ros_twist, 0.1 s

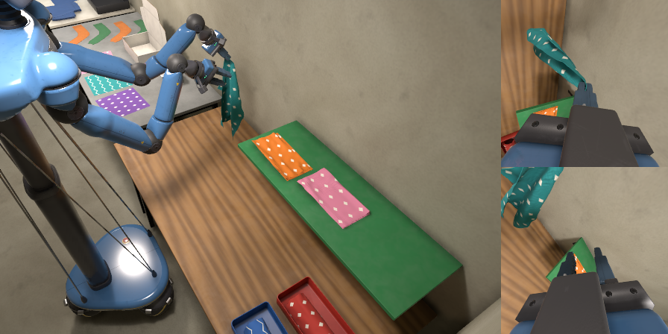R 661 -128 574, 85 0 -52, 50 -27 82, 38. L 772 58 554, 61 -1 -79, 79 7 61, 2. Base. Camera 84 -1242 1348, 38 59 -72, 85 -52 2

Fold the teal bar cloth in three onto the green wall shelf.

right_twist: {linear: {x: -0.039, y: -0.006, z: -0.077}, angular: {x: 0.19, y: -0.04, z: -0.04}}
right_gripper: {position: 0.038}
left_twist: {linear: {x: -0.036, y: -0.017, z: -0.043}, angular: {x: 0.66, y: 0.15, z: -0.84}}
left_gripper: {position: 0.000}
cmd_vel: {linear: {x: 0.000, y: 0.000}, angular: {z: 0.00}}
